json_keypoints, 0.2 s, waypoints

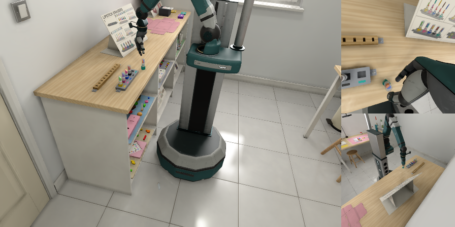R 36 -410 908, 45 39 -80, -60 -53 -60, 19, tips 15 23 124, 15 71 125, 6 44 74. Base. Camera 1364 65 1526, -77 -15 -62, -24 97 6
{"arm": {"points": [-18.6, -456.2, 1003.9, 47.2, -399.3, 919.1, 24.0, -419.8, 896.0], "thumb": [14.9, 23.4, 124.2], "index": [15.0, 70.5, 125.3], "middle": [6.4, 43.6, 74.0]}, "base": [0.0, 0.0, 0.000]}

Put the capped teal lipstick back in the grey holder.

{"arm": {"points": [-0.9, -444.4, 1014.1, 49.5, -391.0, 917.2, 30.3, -419.9, 899.2], "thumb": [14.6, 23.3, 124.3], "index": [14.8, 70.6, 125.3], "middle": [6.3, 43.3, 73.8]}}
